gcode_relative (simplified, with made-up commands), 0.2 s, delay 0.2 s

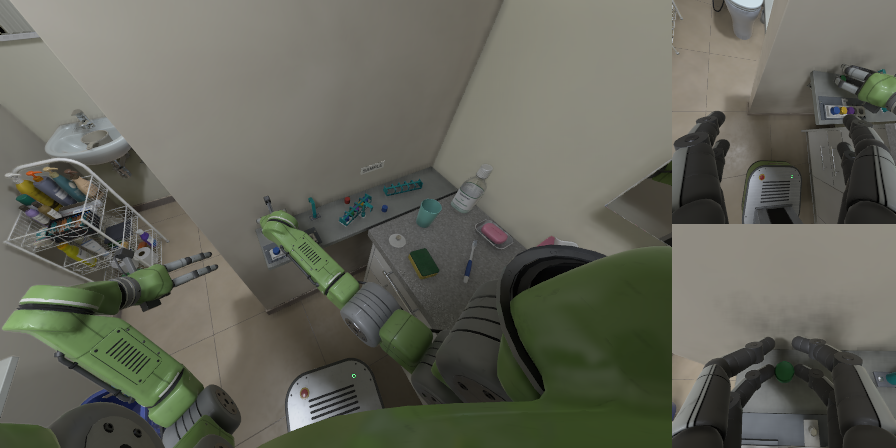R 660 63 969, 72 15 -68, 21 -98 0, 18, tips 18 -17 146, 18 17 147, -18 19 147, -18 -19 147. L 448 289 1077, 55 -25 -80, 8 -94 34, 126, tips 18 74 147, 18 -74 147, -18 -74 147, -18 74 147. Base. Head -16 53. Camera 104 -19 1623, 58 -17 -80, -28 -96 0

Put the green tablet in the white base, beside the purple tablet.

T1 G91 G1 X-1.0 Y-1.1 Z-0.1 A0.0 B0.0 C0.5 S18.1
